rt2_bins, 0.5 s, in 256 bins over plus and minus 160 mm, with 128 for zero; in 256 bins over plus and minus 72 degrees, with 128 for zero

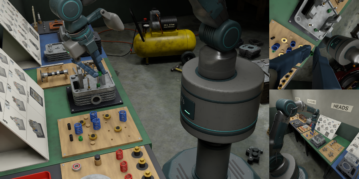R 540 130 154, -32 -12 -94, -88 -33 34, 11. Base. Camera 668 1071 635, -22 -83 -51, -96 27 -4

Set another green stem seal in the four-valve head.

0 139 60 131 129 129 93 237 128 128 128
